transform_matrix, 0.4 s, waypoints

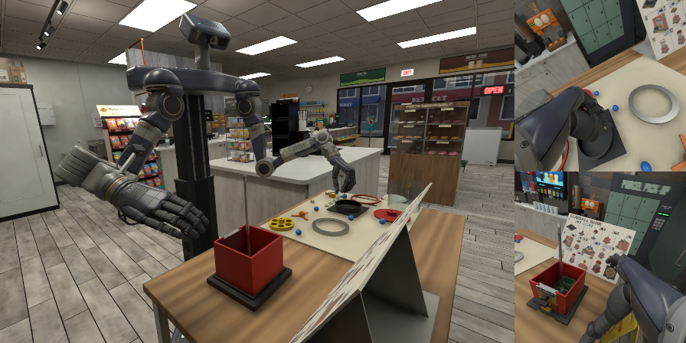R 455 -396 1091, 17 50 -85, 96 11 26, 96, tips 15 -33 110, 21 126 110, 4 127 112, -12 127 108, -30 122 87. L 515 282 1016, 3 -25 -97, -100 5 -4, 8, tips 15 -33 125, 21 -54 126, 4 -58 125, -13 -59 122, -28 -53 110. Base. Camera 895 -628 1314, -66 72 -22, 74 67 -4
right matrix: -0.218 0.961 0.173 0.455 0.861 0.106 0.498 -0.396 0.460 0.257 -0.850 1.091; gripper: 0.096; thumb: 0.015 -0.033 0.110; index: 0.021 0.126 0.110; middle: 0.004 0.127 0.112; ring: -0.012 0.127 0.108; little: -0.030 0.122 0.087
left matrix: -0.061 -0.998 0.027 0.515 -0.966 0.052 -0.254 0.282 0.252 -0.042 -0.967 1.016; gripper: 0.008; thumb: 0.015 -0.033 0.125; index: 0.021 -0.054 0.126; middle: 0.004 -0.058 0.125; ring: -0.013 -0.059 0.122; little: -0.028 -0.053 0.110
base: 0.000 0.000 0.000

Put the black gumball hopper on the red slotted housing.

right matrix: -0.220 0.961 0.169 0.455 0.862 0.110 0.494 -0.396 0.456 0.254 -0.853 1.091; thumb: 0.015 -0.033 0.109
left matrix: -0.061 -0.998 0.027 0.514 -0.966 0.052 -0.254 0.298 0.252 -0.042 -0.967 1.013; gripper: 0.029; thumb: 0.015 -0.021 0.125; index: 0.021 -0.071 0.126; middle: 0.004 -0.070 0.125; ring: -0.013 -0.070 0.122; little: -0.029 -0.072 0.110
base: 0.000 -0.001 0.000
